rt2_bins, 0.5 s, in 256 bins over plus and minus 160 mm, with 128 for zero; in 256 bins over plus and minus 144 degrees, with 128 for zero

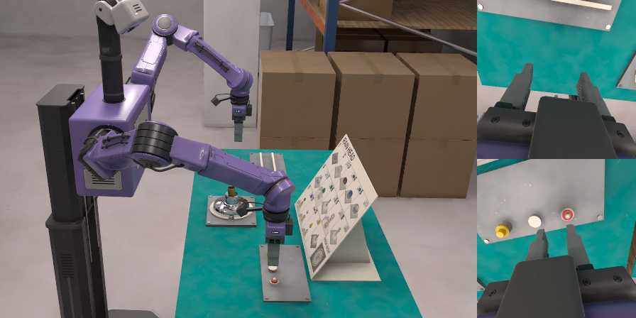R 536 -340 79, 0 0 -100, 0 -100 0, 30. L 418 326 157, 0 0 -100, 0 -100 0, 66. Base. Camera 473 -1591 937, -3 91 -42, 100 4 2

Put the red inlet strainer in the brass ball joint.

0 129 123 117 128 128 128 175 128 128 128 128 128 128 75 128 128 128
